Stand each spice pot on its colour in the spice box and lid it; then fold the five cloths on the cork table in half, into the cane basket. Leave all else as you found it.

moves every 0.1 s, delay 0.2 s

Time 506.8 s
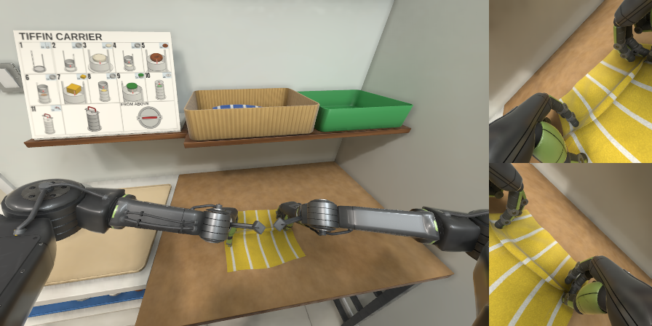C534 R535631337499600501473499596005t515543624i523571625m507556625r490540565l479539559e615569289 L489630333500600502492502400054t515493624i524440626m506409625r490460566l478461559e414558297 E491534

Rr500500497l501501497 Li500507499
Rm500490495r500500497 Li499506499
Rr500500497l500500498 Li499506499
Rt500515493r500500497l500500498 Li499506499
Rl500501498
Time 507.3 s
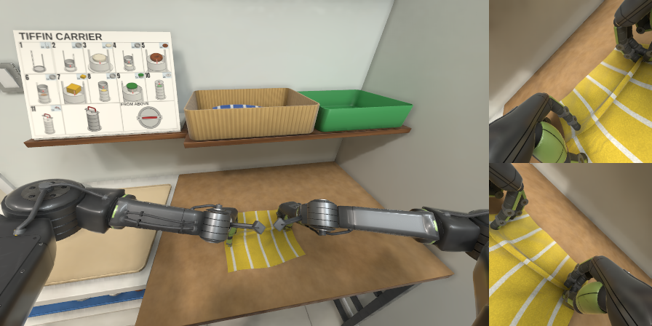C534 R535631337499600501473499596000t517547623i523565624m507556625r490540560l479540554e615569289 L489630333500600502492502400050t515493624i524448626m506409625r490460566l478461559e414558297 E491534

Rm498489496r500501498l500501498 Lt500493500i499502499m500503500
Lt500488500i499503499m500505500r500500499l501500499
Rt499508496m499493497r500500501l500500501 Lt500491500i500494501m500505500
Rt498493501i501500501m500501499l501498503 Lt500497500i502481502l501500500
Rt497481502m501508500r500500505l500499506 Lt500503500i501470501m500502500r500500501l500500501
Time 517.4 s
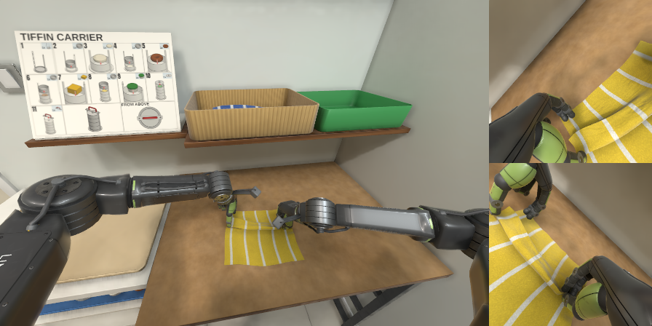C534 R535631339499600501472499596000t516542622i523555625m506554624r490543556l478542551e614570291 L488629349499598480493480402057t515490624i523419625m506418625r490460566l478461559e420558299 E491534

R499501504 L501503509i501491500m500496500
R499500504 L501503508
R499500504 L500503507i501491500m500496500
R499501503 L500503507m500496501
R499501502 L499503506i501491500
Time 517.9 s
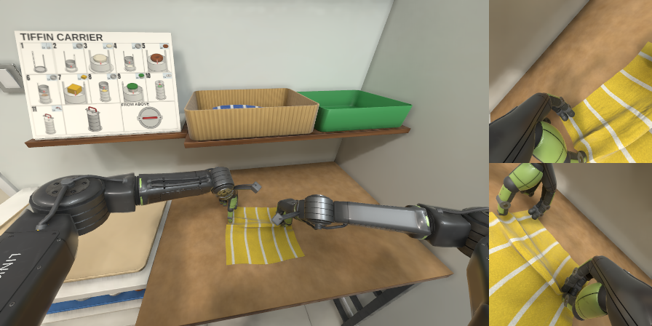C534 R534632342499600501473499596000t516542622i523555625m506554624r490543556l478542551e613570291 L488628354499598480493480402059t515490624i524417625m506416625r490460566l478461559e423559300 E491534

R499500502 L499503505i501491500
R499500502 L499503504i501491500
hold
L499503500i500491500
hold
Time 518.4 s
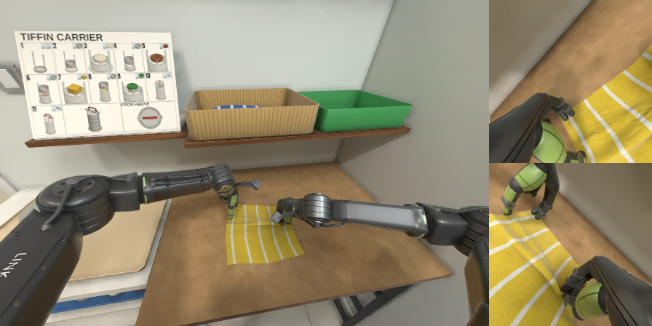C534 R534632343499600501472499596000t516542622i523555625m506554624r490543556l478542551e613570292 L489628356499598481493481402060t515490624i524416626m506415625r490460566l478461559e424559301 E491534

hold
R499498500
R499495500
R499493500t501507497i499496498m500497498r500499502l501499501 Lm500498500
R500491500t500496500i500503500m501504500r500499504l501499503
R499490500t500486502i500511501m501512501r500499506l501498504 Li501492499
R499490500t499487503i500508501m500509502r500499505l501498507
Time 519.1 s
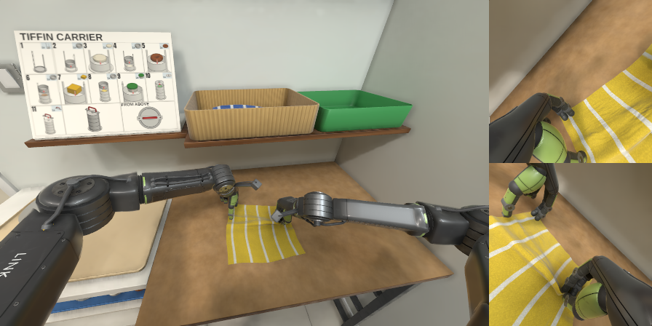C534 R534630343499600501473499596000t515543622i523555625m506554624r490542557l478541552e613569292 L489628356499598481493481402060t515490624i523416626m506415625r490460566l478461559e424559300 E491534

R498491502498498499500t499486502i500511501m500511502r500500502 Lm500499500
R498490504495496498500t500493500i500505500m500505500r500500502l500499504 Lm500499501
R498491506494495498500t500494500i500506500m500506500r500500502
R500493508495495498500m500503500 Li501493500
R500495510495495497500t500497500r500500502
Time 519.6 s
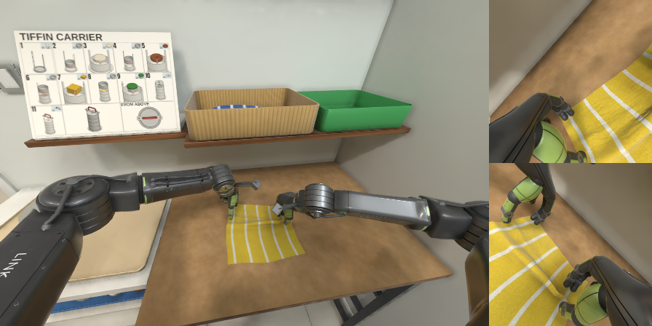C534 R534625344501600496469504595026t515526624i523568625m506568625r490541563l479539559e612566293 L489628356499598481493481402060t515490624i524415625m506415625r490460566l478461559e424559300 E491534

R500496512495495497500m500501500
R501497513495495498500r500499501 Li501494500
R502498514494495498500i500501500m500501500 Li501495500
R502499515494495498500 Lm500499500
R501500514495495498500
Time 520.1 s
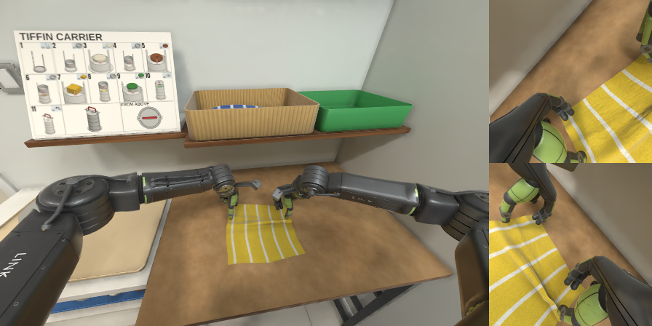C534 R535623350506599486460515590033t515523624i523570626m506571625r490540566l479539560e608564298 L489628356499598481493481402061t515490624i524414625m506415626r490460566l478461559e424559300 E491534

R501502511496496498500 Li501495500
R501504507497498498500 Li501496500
R500507504
R499509501
R500510499
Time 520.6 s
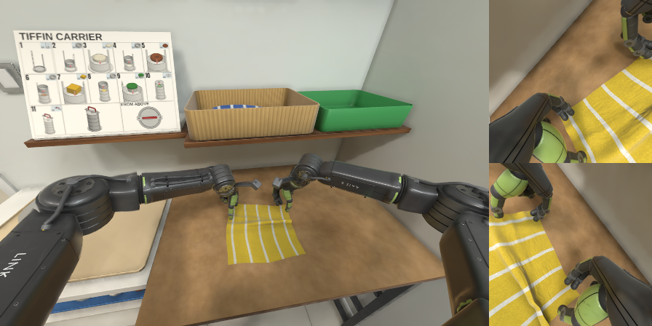C534 R536625356511597478455524586033t515523624i523571626m506571626r490540566l479539560e604564301 L489628356499598481493481402060t515490624i524415625m506415625r490460566l478461559e424559300 E491534

R500509499500500500500
hold
Li500497500
Li500497501
hold
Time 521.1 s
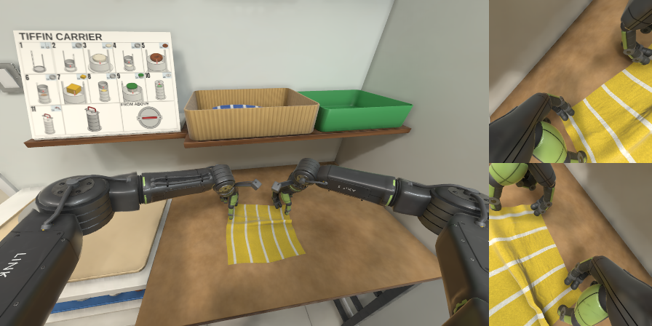C534 R536629356511597478455524586033t515523624i523571626m506571626r490540566l479539560e604566301 L489628356499598481493481402060t515490624i524415626m506415625r490460566l478461559e424559300 E491534

R500500499
R500501499 Li500497500
R499503499 Lm500501500
R499503499
R500502499
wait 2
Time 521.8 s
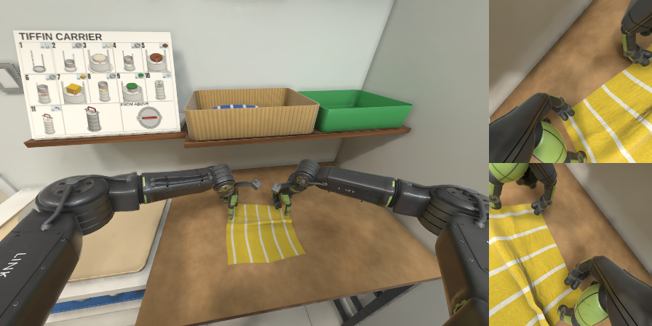C534 R536630356511597479455524586033t515523624i523571625m506571625r490540566l479539560e604566301 L489628356499598481493481402060t515490624i524415626m506416625r490460566l478461559e424559300 E491534

hold
Ri501501500 Li500498499
R499502500
R499502502
R499501504 Li500498500
R498501506i500504501m500502500
R498501507i500505501m500503500
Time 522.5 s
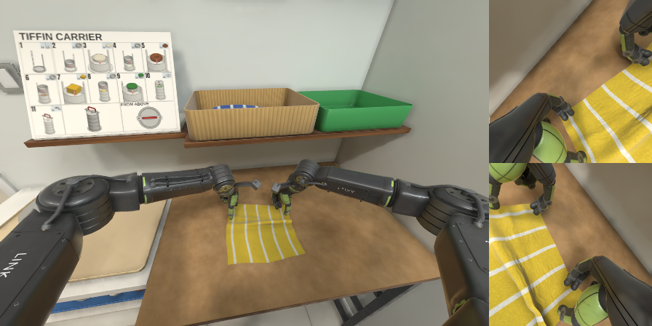C534 R536631357511597479455524586031t515523624i524568625m506569625r490540566l479539560e603567302 L489628357499598481493481402060t515490624i524415625m506415625r490460566l478461559e424559300 E491534

R498502507
R498502507i500506501m500503501 Li500499501
R498502507i501507501
R499502506i501508502m500503502
R499502504i501509502m500504502
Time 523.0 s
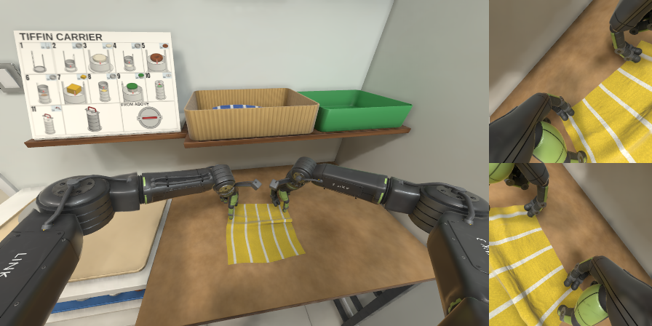C534 R535631361511597479455524586031t515523624i523568624m506570624r490540566l479539560e600567304 L489628357499598481493481402060t515490624i524415625m506415625r490460566l478461559e424559300 E491534

R499502502
Ri501510502
Li500499500
Ri501511501m500505501 Li500499500
R500502500t500499500i501512501m500506501 L499502498t500499500
R500498499501500500500i501513501 L499498498t500495500i500502500m500503500r500500499
R500493499502501500500t500498500i501513501m501506501 L499494499500500500500t500498500i500504500r500501500
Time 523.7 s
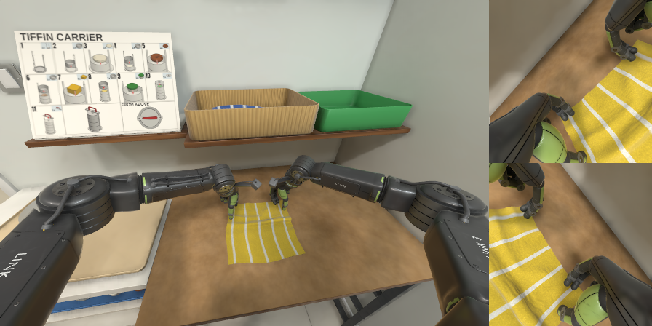C534 R535630363511597479455524586032t515523624i523569625m506571625r490540566l479539560e599567305 L489628357499598481493481402060t515490624i524415625m506416625r490460566l478461559e424559301 E491534

R499489499502502500500 L499489499501500500500t500495500i500503500r500500499
R499485498502501501500t500498500i500503500m500500499 L499486498502500500500t500499500i500503500m500502500r500500501
R500485496503501501500i499494499m500498499 L499487496502500500500t500495500m500503500r500499500
R500486495503502501500i499492499 L500489494502500500500t500501500i500500499m500501500r500500501
R500490492503503501500m500498500 L500493491502500500500t500501500i500501500
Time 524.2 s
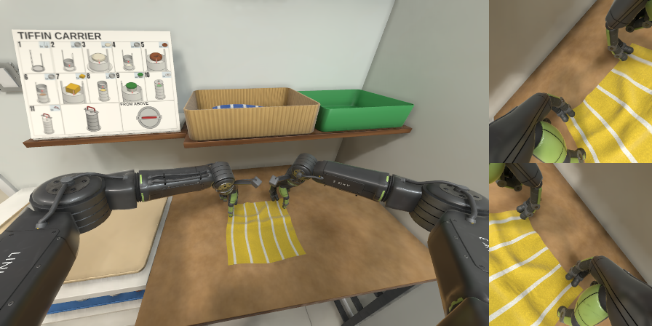C535 R535626362509598482456520587044t515521624i524582626m507576625r490540566l479539560e602565302 L488624356499598482493482402052t515486624i524418626m506419625r490460566l478461559e422556299 E491534

R500494488503503501500 L499496488503500500500
R500497484504503502500 L499498485504500500500
R500499481505503502500 L500499482504500500500
R500499480505503502500 L500500481504500499500e492496497
R501500480504504501500 L500500482504500499500
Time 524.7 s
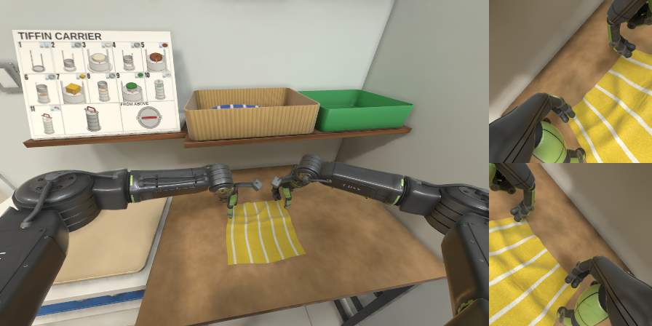C535 R535622356506599489460513591039t515520624i523575625m507574625r490540566l479539560e608565297 L489622350499599488493488401052t515486624i524420625m506420625r490460566l478461559e419555298 E491534

R501500480504504501500 L499500482503500500500
R500500480504504502500 L499500482503500500500
R500501482504503502500 L500501484503500500500
R500503485503503501500 L500503486503500500500
R500506489502502500500 L499505490502500500500
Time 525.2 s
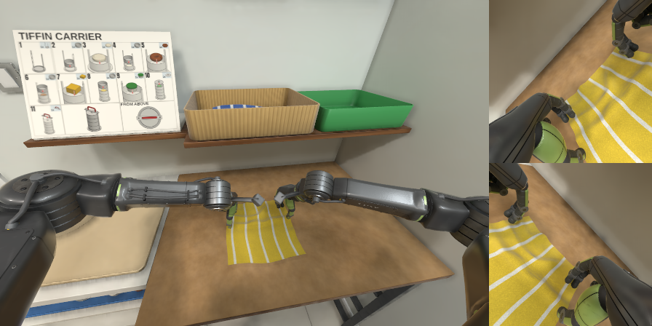C535 R536623346502600497467503594039t515520624i523575625m507574625r490540566l479539560e613566291 L489622341499600495493495400052t515486624i524420625m506420625r490460566l478461559e415554297 E491534

R500508493501501500500 L499507493
R500510496 L499509496
R500511498 L499511498
R499512499 L500511499
R499510499 L500509499
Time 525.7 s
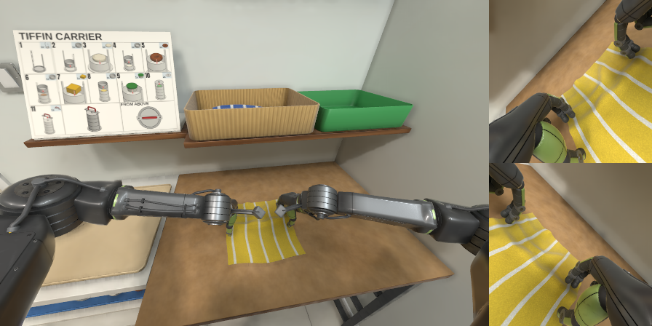C535 R536627343501600500469501595039t515520624i523575625m507574625r490540566l479539560e614568290 L489627337499600497493497400052t515486624i524420625m506420625r490460566l478461559e415557297 E491534

R500505499 L499505499
R500501499 L499501499
hold
R499499500
hold
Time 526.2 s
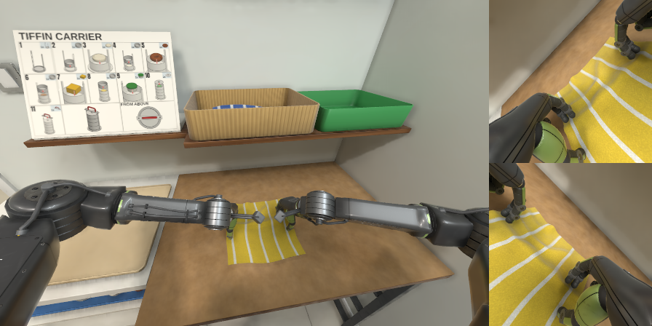C534 R536631343501600499469501595039t515520624i523575625m507574625r490540566l479539560e614570290 L489630338499600497493497400051t515486624i524420625m506420625r490460566l478461559e415559297 E491534

R499501499 L499501499
R499502499 L499502499
R499503499 L499503499
Rt501500500 Lm500499500
R500504499t501500500m500501500
L499503499
Ri501501501m499502501 L499504499
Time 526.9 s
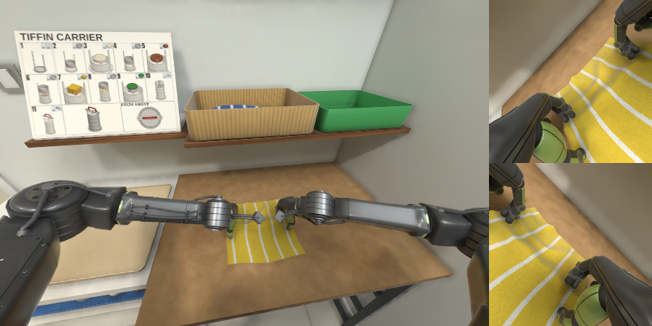C534 R536631343500600500469500595039t514519624i523574625m506574625r490540566l479539560e614570291 L489630338500600498493498400051t515486624i524420625m506420625r490460566l478461559e415560298 E491534

R500503499 Li500499500
Lm500498501
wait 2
R499504498500500500500 L499503498500500500500
Rm500502500 L499504498501500500500
R499504498500500500500i501502500 L499504498501500500500i500499500
Rt502500501m501501500
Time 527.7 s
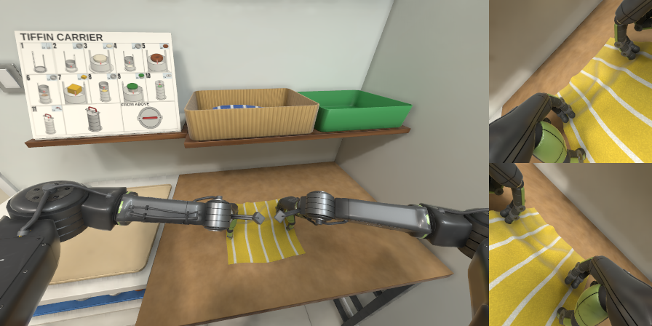C534 R536631343500600501469499595040t514519624i524573626m506574625r490540566l479539560e614570290 L489630338500600500493500400051t515486624i524420625m506420625r490460566l478461559e415560297 E491534

Ri500502500 Li500499500m500498501
R500504499t502500501
R500504499m500499500
Rt503500500i500499500 Lm501498501
hold
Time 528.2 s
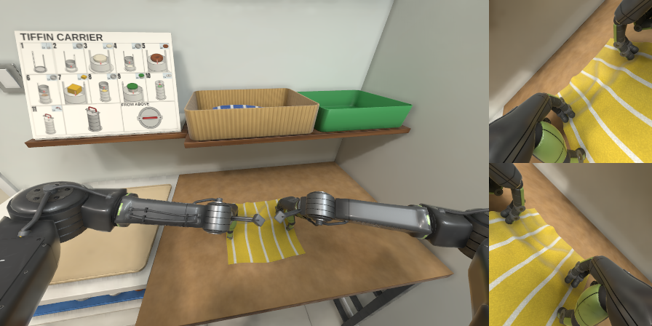C534 R536631343500600501469499595040t514519625i524575626m507575625r490540566l479539560e614570291 L489630338500600501493501400051t515486624i524420625m506420625r490460566l478461559e415560297 E491534

Lt501501500
L499504499
Li501499501
hold
L499504499500501500500
Li500499500m500497501
Ri499499500 Lt500501501
Rt503501501
hold
L499504499
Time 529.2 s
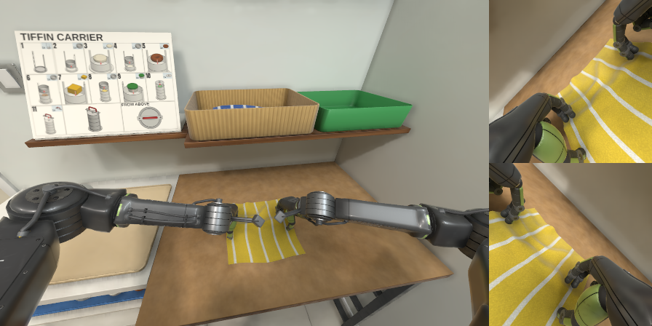C534 R536631343500600501469499595040t514519624i524574626m507575625r490540566l479539560e614570291 L489630338500600502493501400052t515486624i524420626m507420625r490460566l478461559e415560297 E491534

Rt501506500i500495500m500495500 L499503499t500496500i500505500m500505500
Lt500495500
Rt501507499i501495500m500495500 Li500505500
R500503499t501502499i501494500m500495500 L499504499i500506500m500506500
Ri500494500m500495500 Li500506500m500505500
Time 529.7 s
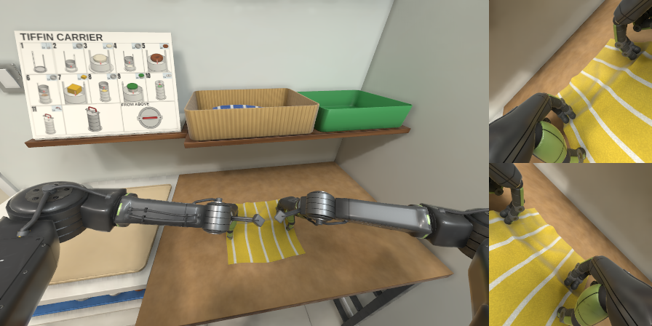C534 R536631343500600500469500595034t514521625i523569626m506570625r490540566l479539560e614570291 L489630338500600501493501400047t515485625i524423626m506423626r490460566l478461559e415560297 E491534

Ri500494500m500495500 Lt500500499i500506500m500505500
R500504499i500493500m500495500 Li500507500m500506500
Rt500501500i500493499m500495500 Li500508500m500506500
R500505497499500499500i500497499m500495500 Li500508499m500506500
Rm500495500 Li499503499m500506499
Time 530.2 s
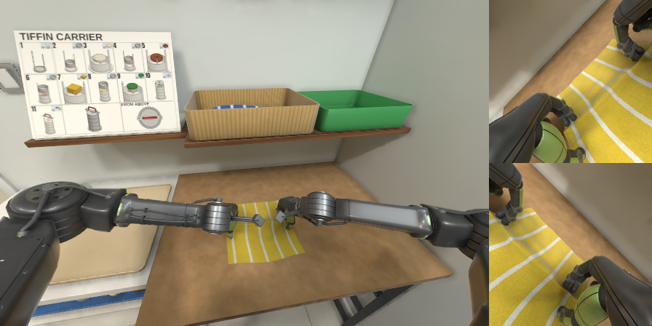C534 R536631344500600502469498595027t515521624i524563626m506562625r490540566l479539560e614570290 L489630338500600502493502400041t515486624i524428626m507430626r490460566l478461559e415560297 E491534

R500504497m500494500 Lm500506499
Rm500494500 L499504497m500506500
Rm500494500
Rm500494500 Lt500499501m499500500
Rm500494500 L498505497t501491500i500504500m499503499r500500499
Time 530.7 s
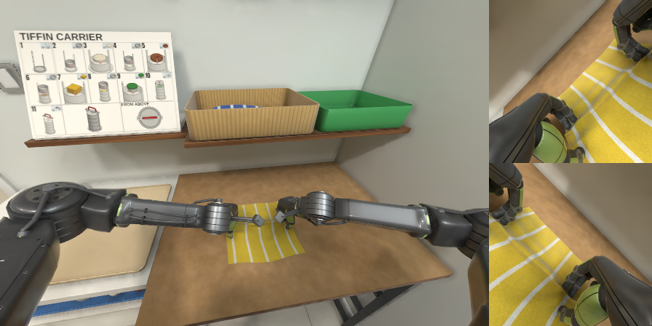C534 R536631343500600501469499595021t514522624i524561625m507555626r490540566l479539560e614570290 L489630338500600502492502400036t515485624i523431625m507436625r490460566l478461559e415560297 E491534

R500505497m500494500 Lt501484498i500507498m499507497r500500497l501500497
Rt501505500i499499500m499498499 L498504498t502479496i499510497m500510496
Rt501513498i499495499m499496497r500501498l500501498 Lt502480496i499509498m500508497r500500497
R501504498t502520496i499492498m499494496r500500497l501500497 Lt502485497i499506499m500505499r500500497l501499497
R501504499t503521495i499491497m499493496r500500497l501500497 Li500505500m500504500r500500497
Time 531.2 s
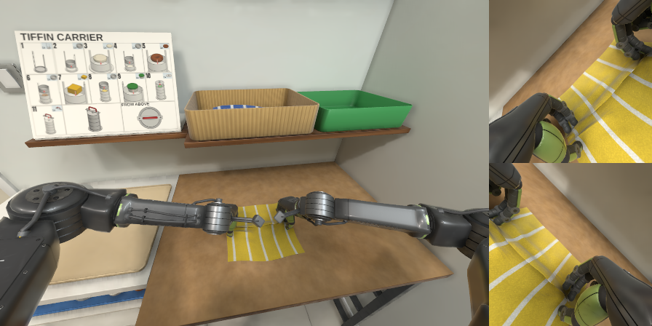C534 R536631343500600501469499595015t514524624i523560625m506548624r490540565l479539559e614570291 L489631338500600501492501400011t515468622i523440623m506445622r490460563l479461557e415560297 E491534

Ri499493498m499494498r500500497l501501497 L499503499t500495499i500505500m500505500r500500497
Rt502513496i499495498m500493497r500500497l501500497 L499504498t500494499i500505500m500506499r500500497l500500498
R500503499i499496499r500500497l500500498 Lt500493498i500506499m500506498l500500498
Rt501513496i499496499m499493497r500500497l500500498 Lt500492498i499506499m500507498r500499497l500500498
R499504499t501514496i499495499m498492497l500500498 Lt500491498i499507499m499507498l500499498
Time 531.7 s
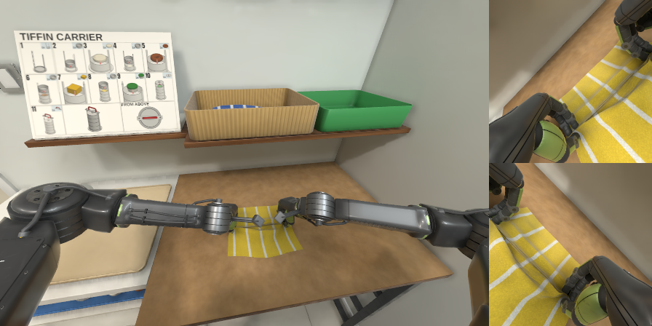C534 R536632343500600501469500595000t516534623i523552623m507546624r490540560l479539555e614570290 L489631338500600502493502400001t517463622i523444624m506448623r491460559l479460553e415561297 E491534

Rt501515496r500501498l500501498
Rr500501498l500501498 Lt500489497i499507498m499508497r499499499
Rt501516495i499495498 Lt500488496i499508497m500509496l500499500
R500504498i499494498m499493496r499501499l500501499 L499505497r499499499
Rl500501499 Lm499509496r500498499
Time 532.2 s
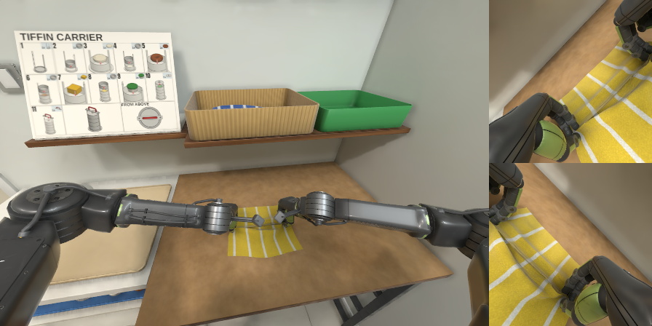C534 R536632343500600501469499595000t516533623i522551624m506545625r490541557l478541552e614570291 L489631339500600502493502400000t517463623i523446624m507450624r490459557l479459551e415561297 E491534

Rr499501499 Li499508497
Rt501517495r500502499 Lt499487495m498509496
R499503498 L499504497
hold
R499504498i499494498
hold
Li498508498
Rt501517494 L499505497
Lt499486495m498510496
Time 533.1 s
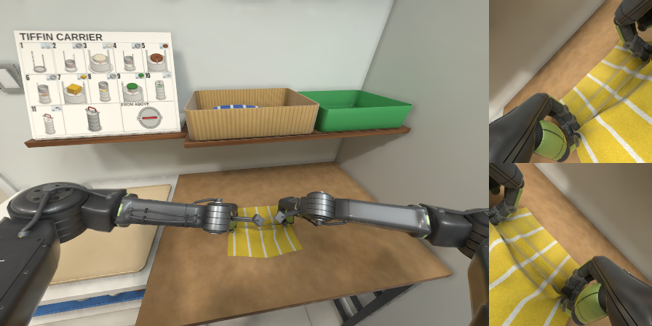C534 R536631343500600501469499595000t516533624i523551624m507545625r490543556l478542551e614570290 L489631338500600502493502400000t518464623i524447624m507450624r490457556l478458551e415560297 E491534

R500503498 L499505496t499485495i498508497
hold
Lm498510496
Lt500484495
hold
Lt499483494i498508497
Li498509497
L499504496m497510495
R499501498 L499503496
R499499498 L498501497t500482494
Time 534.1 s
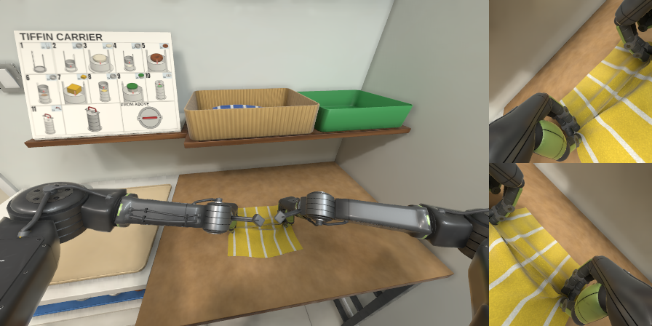C534 R536631343500600501469499595000t516534624i523551624m507545625r490543556l478542551e614570290 L489630338500600502493502400000t518465624i523449625m508452625r490457556l478458551e415560297 E491534

R499496499 L498499497
R499493499 L499496498
R499491498 L499493498
R499490498 L499490499
R500489499 L500489499
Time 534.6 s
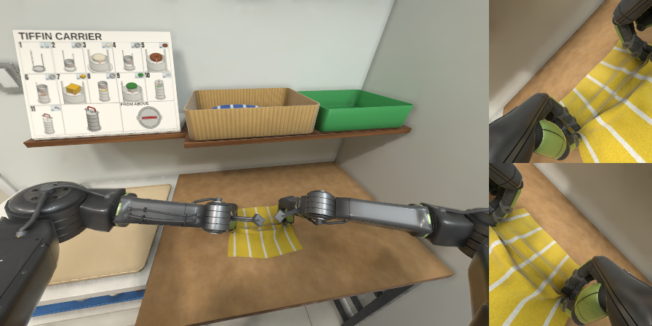C535 R536630343500600500469500595000t516534624i523551624m507546625r490543556l478542551e614569290 L489629337500600501493501400000t518463624i523448625m503454625r490457556l478458551e414559297 E491534

R500488499 L500488499
R499487499 L499487500
R499486499 L499486500
R499485499 L499486499
R499485499 L500486499
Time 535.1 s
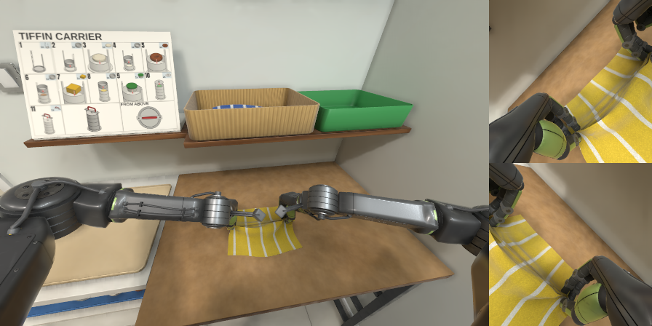C535 R536624342500600500469500595000t516534624i523551624m507546625r490543556l478542551e614567290 L489623338499600501493501400000t518463624i523448625m503454625r490457556l478458551e414556296 E491534

R499485499 L499486499e499489499
R499486499 L499486499
R499488499 L499488499
R499490499 L499490500
R499492500 L499492499
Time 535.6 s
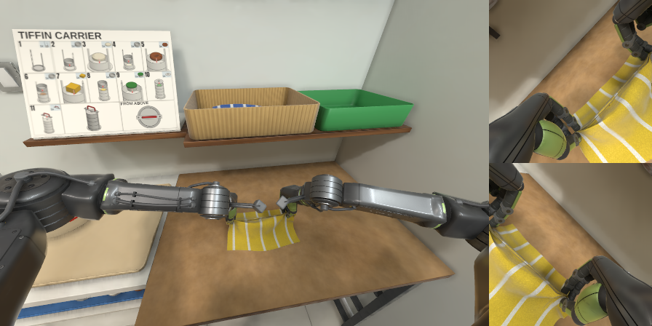C535 R536616343501600500469500595000t516534624i523551624m507546625r490543556l478542551e615564290 L489616337499600501492501400000t518463624i523448625m503454625r490457556l478458551e413551296 E491534

R499494500 L499494499
hold
hold
hold
hold
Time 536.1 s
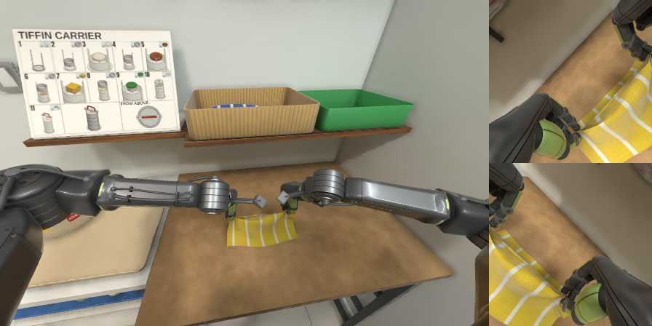C535 R536614343501600500469500595000t516534624i523551624m507546625r490543556l478542551e615563290 L489613338499600501492501400000t518463624i523448625m503454625r490457556l478458551e413550296 E491534

hold
R499500498
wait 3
R499495498 L500496498
R499491498501500501500 L500492497501499500500
R499488497 L499489496
R499488496501500500500 L499488496
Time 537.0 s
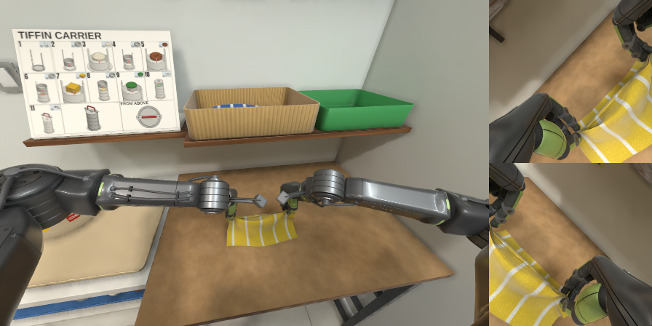C535 R536612342500600501469499595000t516534624i523551624m507546625r490543556l478542551e615563290 L489612337499600501493501400000t518463624i523448625m503454625r490457556l478458551e413549295 E491534

R499487497501499500500 L499488496501500499500
R499486497 L499487496
R499485496502500501500 L499486495501499500500
R499485496 L499486495502499500500
R499485497 L500487495
